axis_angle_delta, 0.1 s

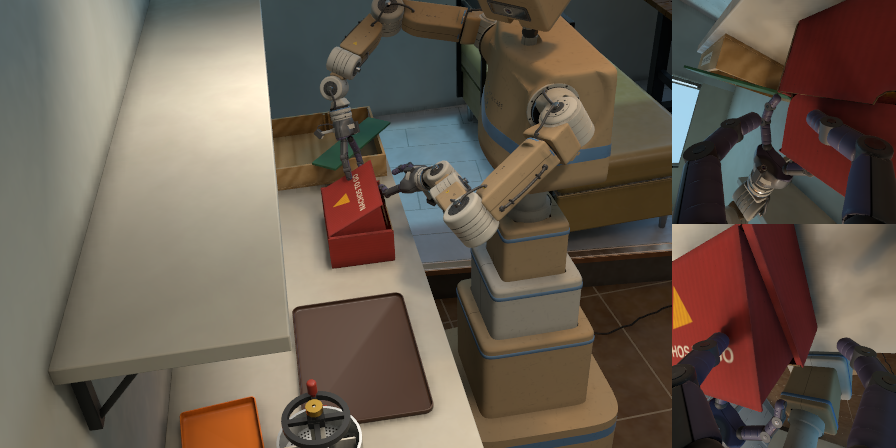R 453 -132 948, -11 44 -89, -37 -85 -37, 102, tips 0 -60 146, 0 59 146. L 368 -65 947, 47 -79 -41, 73 60 -32, 42, tips 0 30 146, 0 -29 147. Base. Camera 623 1707 2049, -5 -82 -57, -99 12 -9

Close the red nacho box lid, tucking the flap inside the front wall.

right position: -0.1 -0.1 -0.8; rotation: -0.56 -0.68 0.47 5.3; gripper: 10.0; thumb: 0.0 0.3 0.0; index: 0.0 0.0 0.0
left position: -1.0 0.5 0.4; rotation: -0.10 -0.99 -0.04 0.1; gripper: 4.5; thumb: 0.0 0.2 0.0; index: 0.0 0.0 0.0
base: 0.0 0.0 0.0
